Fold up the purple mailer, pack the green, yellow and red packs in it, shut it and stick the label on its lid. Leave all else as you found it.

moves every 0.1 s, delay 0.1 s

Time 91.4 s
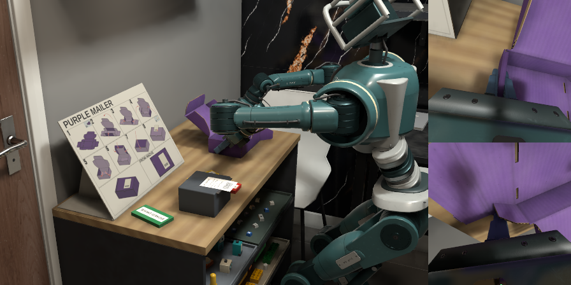C522 R519674715450586499457474413000e616626743 L502673665435570532543499590009e508615581

R511501476497499495500
R504500473498498495500
R498500473498498494500
R492500474497498494500
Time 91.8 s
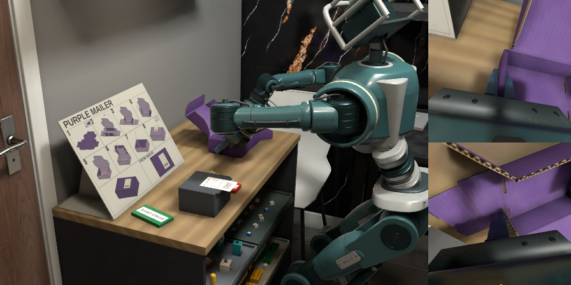C522 R524674705456590495457474413000e615626743 L502673665435570531543500590009e508615582

R487500478497498494500
R483500483497498494500
R482500488497499495500
R488500494
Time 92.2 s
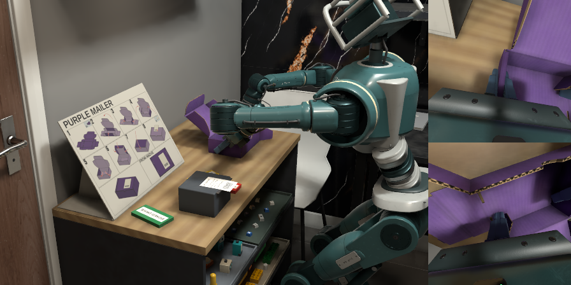C522 R520674695465593490457474413000e604626737 L502673665435570531543499590009e508615582

hold
hold
R499500501500500500500
hold
